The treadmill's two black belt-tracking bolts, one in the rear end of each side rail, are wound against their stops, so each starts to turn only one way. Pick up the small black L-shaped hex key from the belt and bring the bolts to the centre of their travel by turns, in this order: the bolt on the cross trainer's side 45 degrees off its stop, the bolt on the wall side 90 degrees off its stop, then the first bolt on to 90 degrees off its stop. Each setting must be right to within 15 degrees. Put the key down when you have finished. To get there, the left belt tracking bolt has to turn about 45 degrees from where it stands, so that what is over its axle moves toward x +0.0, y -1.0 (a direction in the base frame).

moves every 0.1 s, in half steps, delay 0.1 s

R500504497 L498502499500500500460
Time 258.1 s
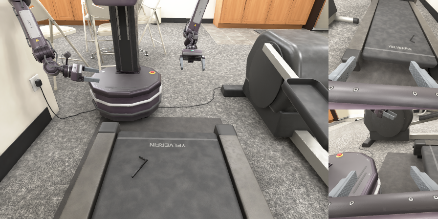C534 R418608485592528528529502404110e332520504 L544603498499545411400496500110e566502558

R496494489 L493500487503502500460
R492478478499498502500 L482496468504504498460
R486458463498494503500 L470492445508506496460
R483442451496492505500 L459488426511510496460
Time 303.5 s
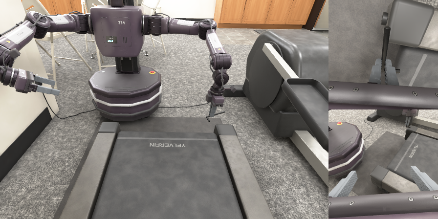C534 R396592419573552544555492417110e357548481 L570651458496600494512495401007e563558526

L582506568496490476500
L577512564497490478500
L560532550499494482500
L539556534499496489500
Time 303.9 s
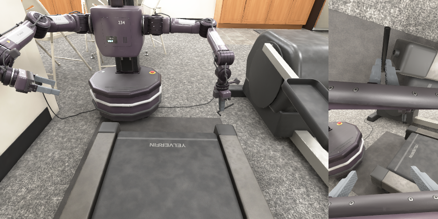C534 R396592419573552544555492417110e357548481 L588653473514599492518490402007e567559542

L522576517499498494500
L509586505500498497500
L500576500
L498556499
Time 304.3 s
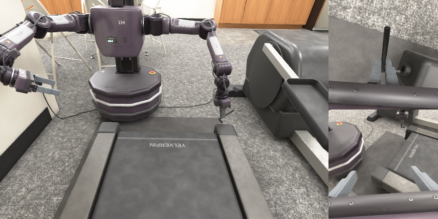C534 R396592419573552544555492417110e357548481 L592670476518598492519489402007e567560540

L501530493
L500510487
hold
hold
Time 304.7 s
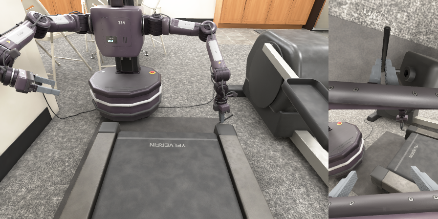C534 R396592419573552544555492417110e357548481 L592675475518598492519488402007e566562535

hold
L502502488
L501502480e501492493
L501502480503502500500
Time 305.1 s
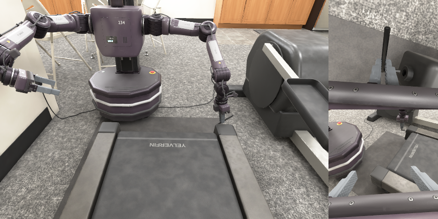C534 R396592419573552544555492417110e357548481 L592675473518598492519488403007e565562534

L501500483
L502502488
L500502490
L501502493
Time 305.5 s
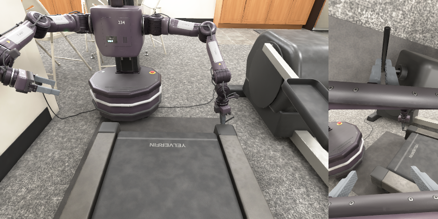C534 R396592419573552544555492417110e357548481 L592675470518598493518489402007e564562530

hold
L498502496
hold
L495504496
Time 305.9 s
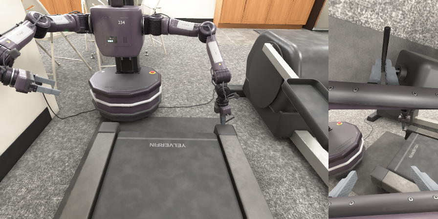C534 R396592419573552544555492417110e357548481 L592675470518598493518490402007e564562529

hold
L497502498
hold
L498502499
L500504497
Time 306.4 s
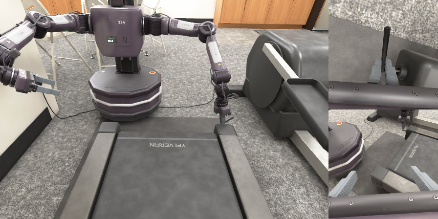C534 R396592419573552544555492417110e357548481 L591676470519598493518489402007e564562529

L500504497502502501500
L500502497503506500500
L501500496504508495500
L502500494505510494500
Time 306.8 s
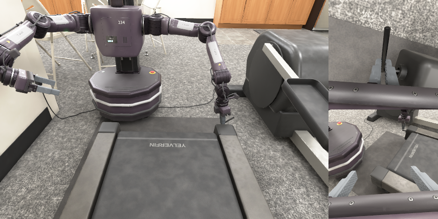C534 R396592419573552544555492417110e357548481 L592675470519598494516491402007e564562529

L502502494505510504500
L502502491506512512500
L502500491506512502500
L502498491505510491500
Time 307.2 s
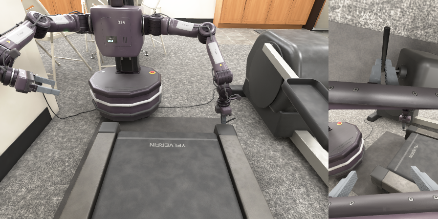C534 R396592419573552544555492417110e357548481 L592675469516599497509496400007e563563526

L502500491504508495500
L502502491503508505500
L503502492502506504500
L502500494501506498500
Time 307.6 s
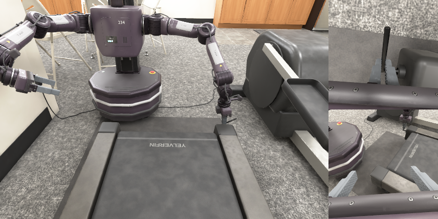C534 R396592419573552544555492417110e357548481 L593675468517599500502499400007e562563523

hold
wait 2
L501502496
L501500493499502502500
L502500491500502500500
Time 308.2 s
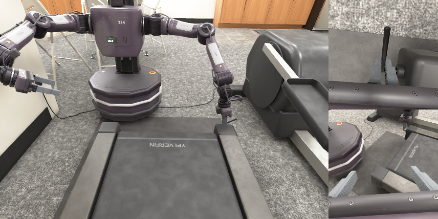C534 R396592419573552544555492417110e357548481 L593674468518598500500500400007e562563522

L501500493
L501500496
L501500493497500500500
L501502493
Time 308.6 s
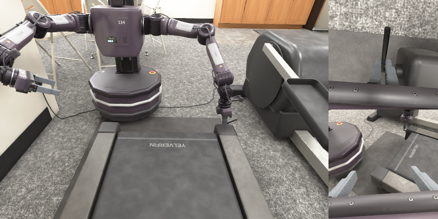C534 R396592419573552544555492417110e357548481 L593674467518598500499500400007e561563521

L501502493500500500500
hold
L501502493497498500500
L501502496498498499500
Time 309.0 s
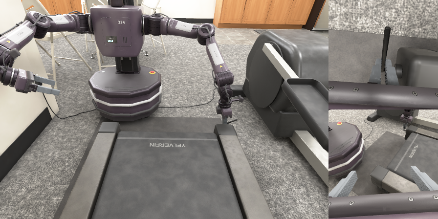C534 R396592419573552544555492417110e357548481 L593674467517598500499500400007e561563521

L501502498501500498500
hold
hold
L501502498500500500514
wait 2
